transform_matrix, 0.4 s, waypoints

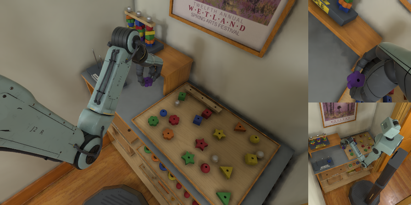R 557 -36 174, -8 2 -100, 95 -31 -9, 37, tips 19 27 148, 31 83 150, 7 83 150, -13 52 67. Base. Camera 55 -283 678, 59 25 -76, 39 -92 0
matrix: 0.314 0.946 -0.082 0.557 0.949 -0.314 0.022 -0.036 -0.005 -0.085 -0.996 0.174; gripper: 0.037; thumb: 0.019 0.027 0.148; index: 0.031 0.083 0.150; middle: 0.007 0.083 0.150; ring: -0.013 0.052 0.067
base: 0.000 0.000 0.000

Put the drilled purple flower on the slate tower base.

matrix: 0.365 0.927 -0.080 0.591 0.931 -0.364 0.033 0.104 0.001 -0.087 -0.996 0.198; gripper: 0.023; thumb: 0.021 0.050 0.142; index: 0.029 0.072 0.148; middle: 0.007 0.072 0.146
